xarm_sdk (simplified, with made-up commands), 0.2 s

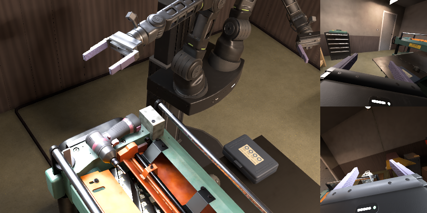R 63 -703 419, -2 -100 -7, -99 2 -11, 110. L 456 276 127, 76 -63 -13, -65 -75 -15, 110. Camera 858 -1438 1269, -43 58 -69, 76 64 7
right.set_servo_cartesian([62.9, -703.4, 419.3, -120.9, -82.4, -150.1])
right.set_gripper_position(850)
left.set_servo_cartesian([456.1, 276.3, 127.3, -132.3, -78.4, -88.0])
left.set_gripper_position(850)

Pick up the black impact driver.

right.set_servo_cartesian([58.0, -733.0, 408.1, -136.4, -79.5, -142.7])
left.set_servo_cartesian([456.3, 276.2, 127.1, -132.4, -78.4, -87.9])
